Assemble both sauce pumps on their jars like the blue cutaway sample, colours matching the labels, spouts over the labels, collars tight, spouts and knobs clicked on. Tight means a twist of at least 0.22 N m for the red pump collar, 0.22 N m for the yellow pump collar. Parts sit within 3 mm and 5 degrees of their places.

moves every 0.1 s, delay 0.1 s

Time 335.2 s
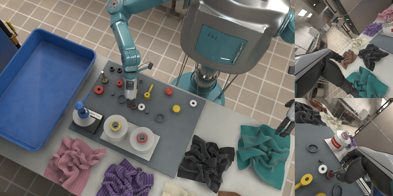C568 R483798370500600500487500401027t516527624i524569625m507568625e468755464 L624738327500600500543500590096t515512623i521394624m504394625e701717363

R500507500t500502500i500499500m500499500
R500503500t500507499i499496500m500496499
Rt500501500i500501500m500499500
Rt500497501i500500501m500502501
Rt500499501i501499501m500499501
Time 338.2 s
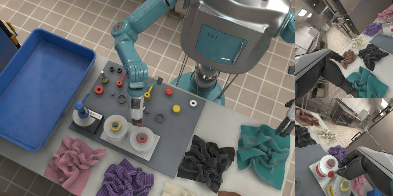C568 R492764332501600501486501401004t516536624i524554625m506555626e479743418 L624738327500600500543500590096t515512623i521394624m504394625e701717363

R507497473t500510497
R503503486i499496498
R501507495t499509497m499494497
R500506500t499507498i500497499m499495498
hold
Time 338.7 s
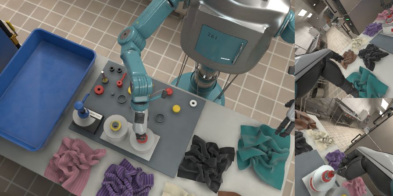C568 R494764322500600501486501401003t516536624i524554625m507555626e483741412 L624738327500600500543500590096t515512623i521394624m504394625e701717364

hold
R499505499498500501500
R499510498498500502500
R499514499
R500514499
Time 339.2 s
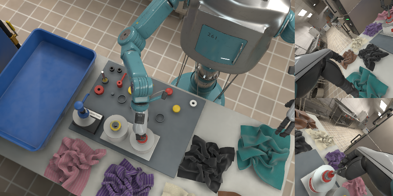C568 R494766322498600499486499401004t515536624i524553625m506555626e483744413 L624738327500600500543500590096t515512623i521394624m504394625e701717364

R500510500
R500504500
hold
hold
R501511500499500501500
